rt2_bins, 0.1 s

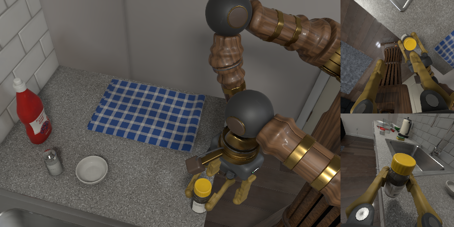R 475 -163 94, 89 39 -24, 41 -91 1, 38. L 453 -121 211, 0 -1 -100, 15 -99 1, 60. Camera 722 97 789, -34 -56 -76, -86 50 2

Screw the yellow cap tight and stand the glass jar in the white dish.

0 140 114 128 128 128 118 183 128 128 128 128 128 128 101
